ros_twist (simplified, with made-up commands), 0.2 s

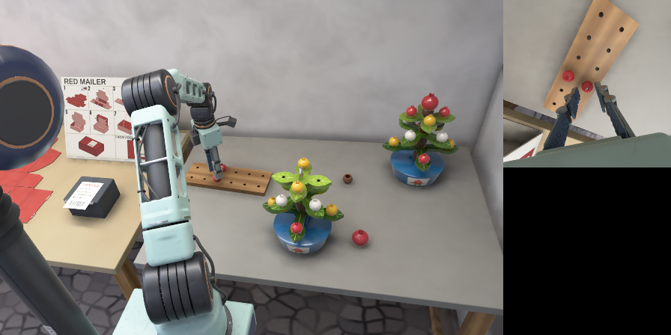R 606 137 68, 1 0 -100, -77 -64 0, 38. Base. Camera -312 -261 890, 73 22 -64, 20 -97 -10

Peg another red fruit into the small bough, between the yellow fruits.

twist: {linear: {x: 0.000, y: -0.003, z: -0.085}, angular: {x: 0.00, y: 0.00, z: 0.00}}
gripper: {position: 0.038}
cmd_vel: {linear: {x: 0.000, y: 0.000}, angular: {z: 0.00}}
